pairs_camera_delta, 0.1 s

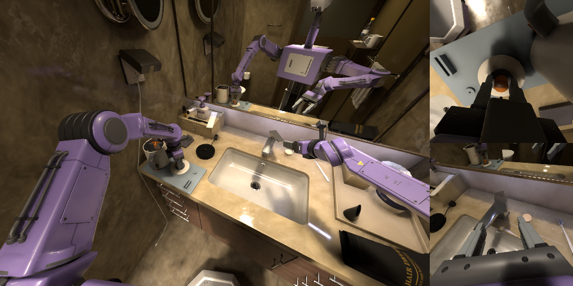R 358 2 651, -9 -13 99, 99 -8 8, 65. L -193 110 773, 0 73 68, -52 -58 63, 36. Base. Head 7 43. Camera 1473, 0 -73 -68

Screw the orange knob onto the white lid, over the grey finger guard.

R: position x=+0 y=+0 z=+0 | L: position x=-1 y=+0 z=+0 rotation rx=+0.0 ry=-0.1 rz=-0.1 grip=-36 | head pan=-0.1 tilt=+0.0
